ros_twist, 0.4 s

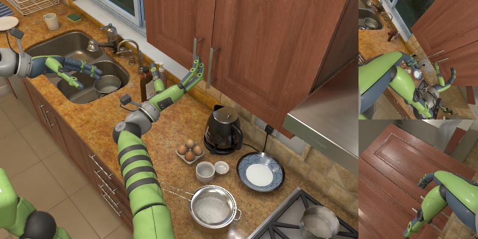R 596 135 1642, 76 62 20, 57 -78 28, 118, tips 15 -28 141, 23 111 144, 6 111 144. L 364 222 1657, 51 -80 -31, -67 -60 44, 118, tips 15 27 141, 23 -110 144, 6 -110 144. Camera 79 -444 2233, 47 50 -73, 74 -67 1

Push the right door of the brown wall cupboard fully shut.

right_twist: {linear: {x: -0.002, y: -0.002, z: 0.003}, angular: {x: 0.00, y: 0.00, z: 0.00}}
right_gripper: {position: 0.118}
right_thumb: {thumb_x: 0.000, thumb_y: 0.000, thumb_z: 0.000}
right_index: {index_x: 0.000, index_y: 0.000, index_z: 0.000}
right_middle: {middle_x: 0.000, middle_y: 0.000, middle_z: 0.000}
left_twist: {linear: {x: 0.000, y: 0.000, z: 0.000}, angular: {x: 0.00, y: 0.00, z: 0.00}}
left_gripper: {position: 0.118}
left_thumb: {thumb_x: 0.000, thumb_y: 0.000, thumb_z: 0.000}
left_index: {index_x: 0.000, index_y: 0.000, index_z: 0.000}
left_middle: {middle_x: 0.000, middle_y: 0.000, middle_z: 0.000}
